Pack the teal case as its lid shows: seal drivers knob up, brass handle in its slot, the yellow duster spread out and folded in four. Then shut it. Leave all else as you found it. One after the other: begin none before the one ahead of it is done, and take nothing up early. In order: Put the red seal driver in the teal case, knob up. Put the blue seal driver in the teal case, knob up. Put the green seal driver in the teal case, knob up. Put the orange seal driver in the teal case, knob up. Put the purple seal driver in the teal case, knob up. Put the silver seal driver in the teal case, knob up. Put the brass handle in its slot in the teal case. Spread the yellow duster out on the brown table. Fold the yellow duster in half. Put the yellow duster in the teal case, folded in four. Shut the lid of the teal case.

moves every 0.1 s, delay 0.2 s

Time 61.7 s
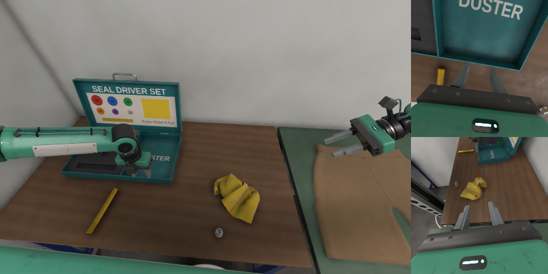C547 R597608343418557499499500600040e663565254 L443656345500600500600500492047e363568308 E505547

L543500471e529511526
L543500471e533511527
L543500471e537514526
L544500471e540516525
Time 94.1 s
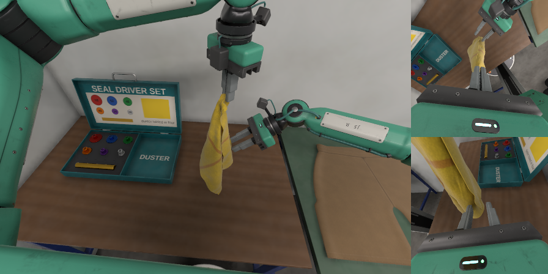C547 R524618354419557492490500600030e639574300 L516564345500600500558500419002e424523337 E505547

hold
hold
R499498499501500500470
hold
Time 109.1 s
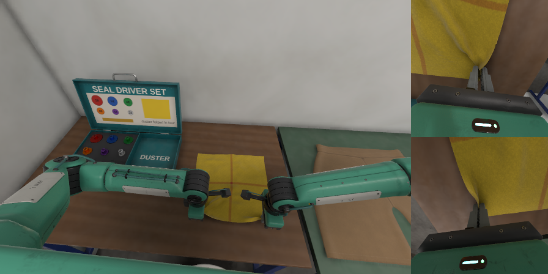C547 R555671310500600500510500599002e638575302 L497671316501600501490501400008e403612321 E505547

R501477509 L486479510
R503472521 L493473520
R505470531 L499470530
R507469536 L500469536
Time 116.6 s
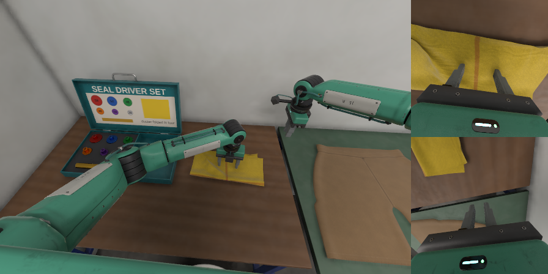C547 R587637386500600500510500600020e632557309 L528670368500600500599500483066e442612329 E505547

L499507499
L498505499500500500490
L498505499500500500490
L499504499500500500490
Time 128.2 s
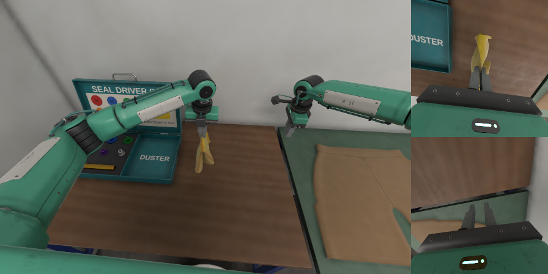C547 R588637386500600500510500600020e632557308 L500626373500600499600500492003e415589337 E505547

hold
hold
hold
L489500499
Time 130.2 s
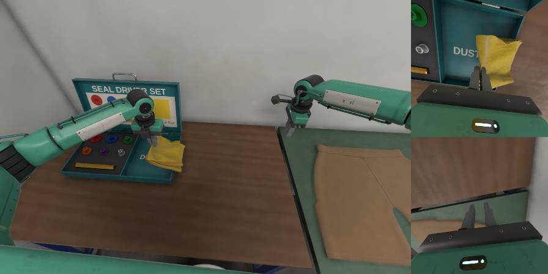C547 R588637386500600500510500600020e633557309 L448646377500600499600500492003e377592315 E505547

L477521501e492501491
L477520501501500501500
L478519500
L479516500
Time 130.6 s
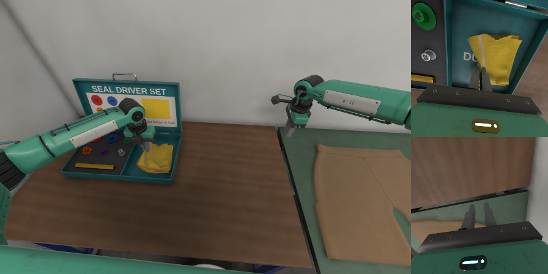C547 R588637387500600500510500600020e633557309 L437656378500600499600500492003e373593310 E505547

L480514501
L483513501
L486510500500500500519
L492505499
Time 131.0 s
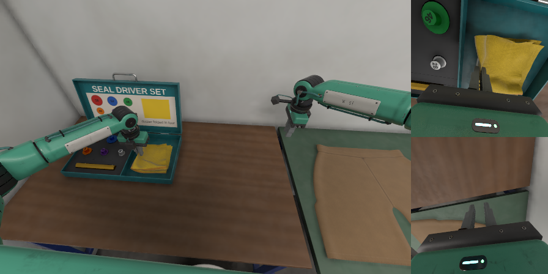C547 R588637387500600500510500600020e633557309 L428663378500600500600500492003e370594306 E505547

L498501499
hold
L500498499
L496495499
L492489499
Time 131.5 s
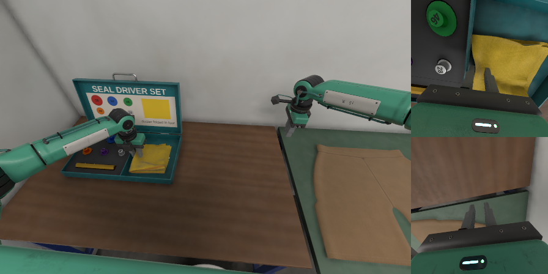C547 R588637387500600500510500600020e633557309 L425666379500600500600500492022e369594305 E505547

L494477499
L497467499
L498468500
L501478499
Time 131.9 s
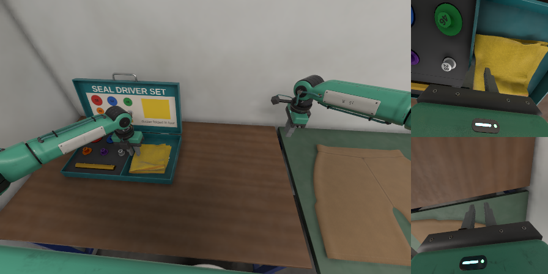C547 R588637386500600500510500600020e633557308 L424661378500600500600500492022e367592303 E505547

L500489499
hold
L500499499
hold
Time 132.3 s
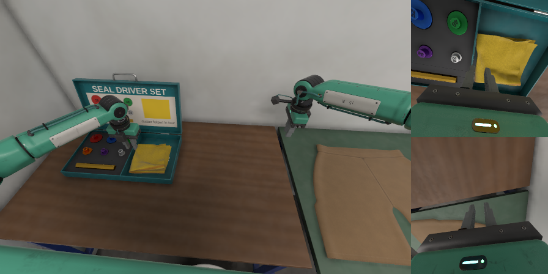C547 R588637387500600500510500600020e633557309 L423651379500600500600500492022e366589304 E505547

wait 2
L501499499
hold
L501499499
hold
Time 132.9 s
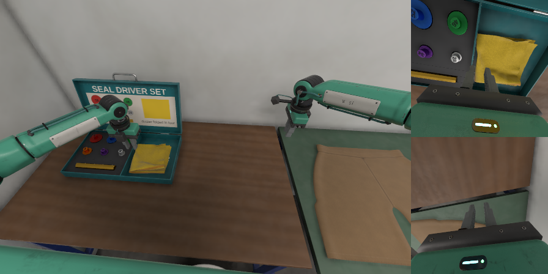C547 R588637387500600500510500600020e633557309 L423651379500600500600500492022e366589304 E505547

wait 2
L499491503502504501508
L498482508503510503500
L496471514505516505500e502486509
L495463519507521506500
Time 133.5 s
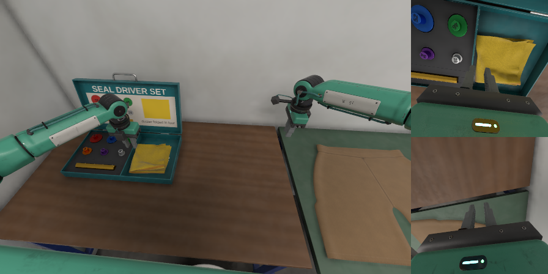C547 R588637387500600500510500600020e633557309 L423649380498600502599502488022e366589304 E505547

L494458522508524507500
L494458522509525507500
L495458522509525507500
L495457523508524507500
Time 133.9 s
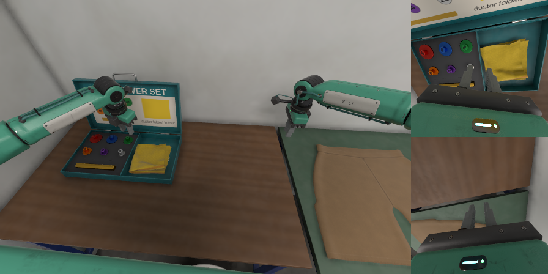C547 R588637387500600500510500600020e633557309 L420633389491599514589514457030e366582307 E505547

L496457523508524507500
L496458522509525507500e500484504
L496457522509525507500e500483504
L496457522509524507500e502484506
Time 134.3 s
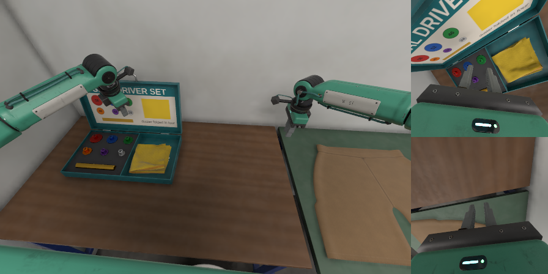C547 R588637387500600500510500600020e633557309 L418617398489595528569527433030e366575309 E505547

L496457522509524508500
L496457522509525508500
L497458523508525507500
L498463524508524507500
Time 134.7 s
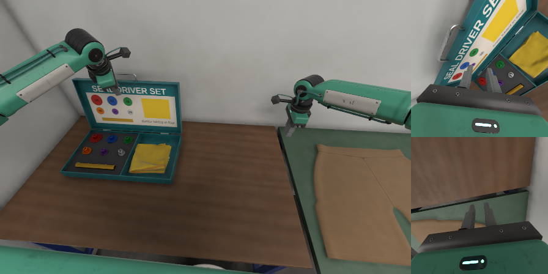C547 R588636387500600500510500600020e633557309 L416598408493589544536544418030e365568310 E505547

L499483530507520506500
L500504534506515504500
L501515527504508502500
L501516516
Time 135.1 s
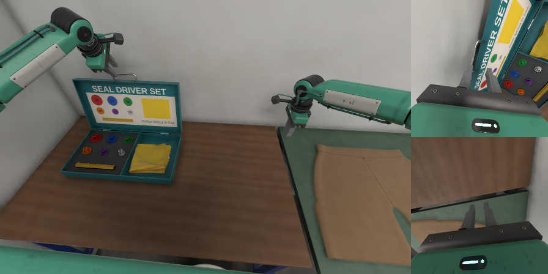C547 R588636387500600500510500600020e633557309 L415584423502583556499556417030e367564313 E505547

L500510506
L500503500500500500500
hold
hold
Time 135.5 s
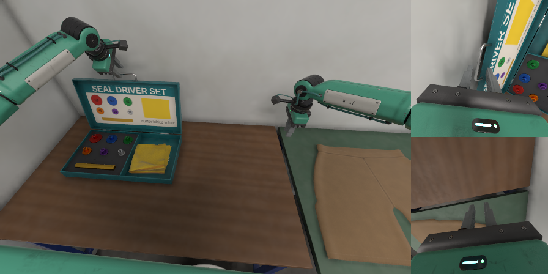C547 R588637386500600500510500600020e633557308 L415590429504582557494558418030e371567315 E505547

L501503504500500500496
L501507508
L501510509
L501509507
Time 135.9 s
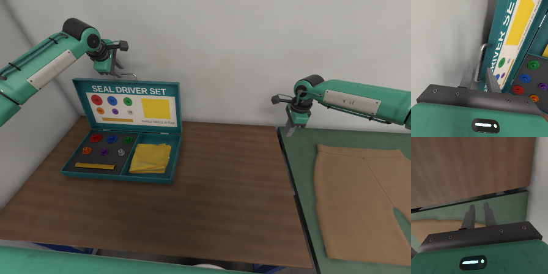C547 R588636387500600500510500600020e633557309 L416591431504582557494557418026e371567316 E505547

L501505503
hold
hold
L500499498500500500474
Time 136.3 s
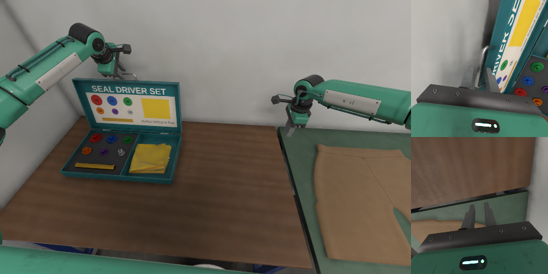C547 R588637386500600500510500600020e633557308 L416595433504582557494557418026e373568318 E505547

hold
hold
hold
L500499497e501497501
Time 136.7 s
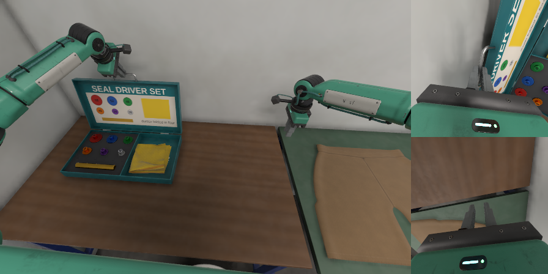C547 R588636386500600500510500600020e633557308 L416595433504582557494557418008e373568318 E505547

L500497488
L499495476500499500500
L498494462
L497495451
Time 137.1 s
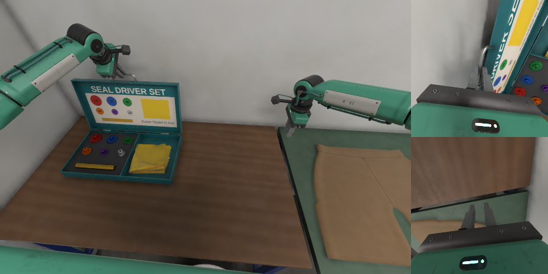C547 R588637386500600500510500600020e633557308 L415594430504582558493558419008e372568316 E505547

L497498445
L497502444
L497507444
L498511445e477495462
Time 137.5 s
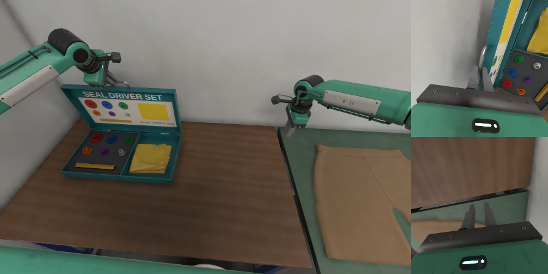C547 R588637386500600500510500600020e633557309 L414592413504581558494558419008e360567304 E505547

L498516446
L498519448
L498524450
L499528452
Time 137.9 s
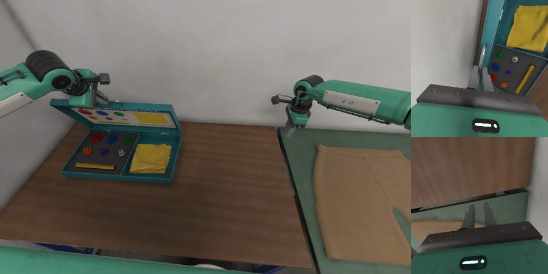C547 R588637387500600500510500600020e633557309 L412597389504581558494558419008e350566286 E505547

L499532454
L499535457
L499538460
L500540464
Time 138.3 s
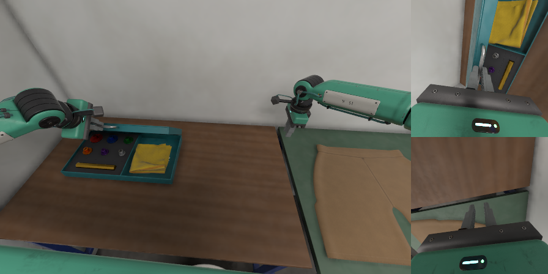C547 R588637387500600500510500600020e633557309 L411612366504582558494558419008e344563269 E505547

L500543468
L500545471500501500500
L500544476
L501541481
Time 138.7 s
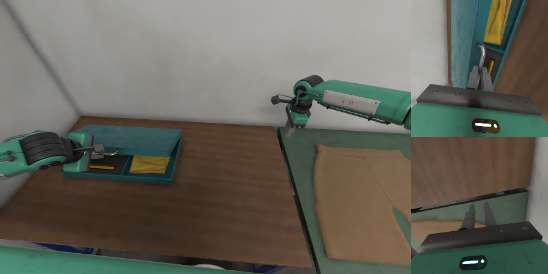C547 R588637387500600500510500600020e633557309 L410631352504582558495558419008e342560258 E505547

L501533486
L501525489
L501520491
L501518492
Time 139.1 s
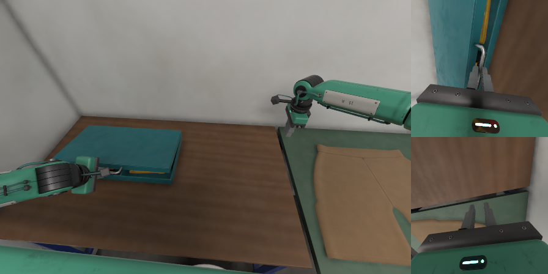C547 R588637387500600500510500600020e633557309 L409648345504581558495558419008e342562258 E505547

L502512494
L502506495
L502503495
L501502495
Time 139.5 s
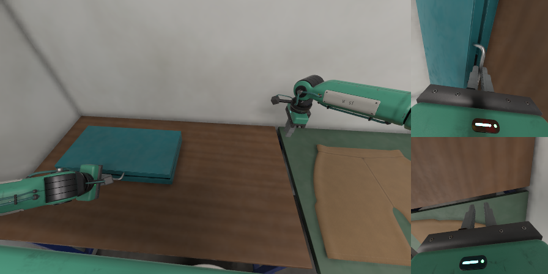C547 R588637387500600500510500600020e633557308 L409656343504581558495558419008e342565260 E505547

L501502495
L501502495
L501502495
L501502495
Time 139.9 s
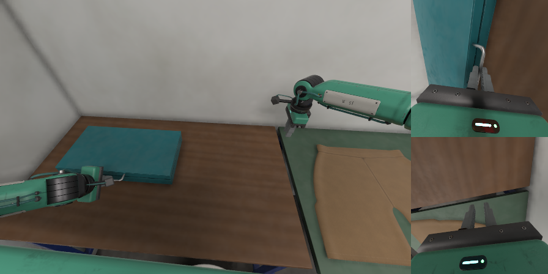C547 R588637386500600500510500600020e633557308 L409658343504581558495558419008e342565261 E505547

L501502495
L501502495
L501502495
L501504495
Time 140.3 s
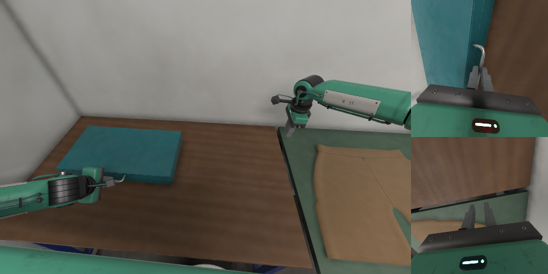C547 R588637386500600500510500600020e633557308 L409659343504581558495558419008e343566261 E505547

hold
hold
L500499499500500500500
hold
hold
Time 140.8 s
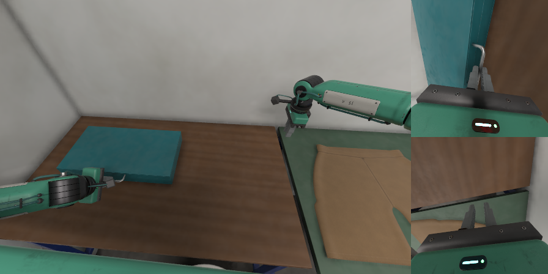C547 R588637387500600500510500600020e633557309 L409659343504581559495559420008e342567262 E505547

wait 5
L501499499500500500512
hold
hold
hold
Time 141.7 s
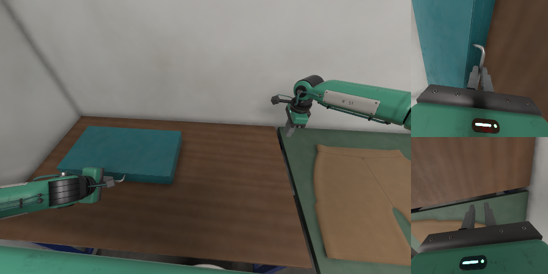C547 R588637387500600500510500600020e633557309 L409659343504581559495559420011e342567262 E505547

L500498498
L500495492498501501500
L500491487
L500482488
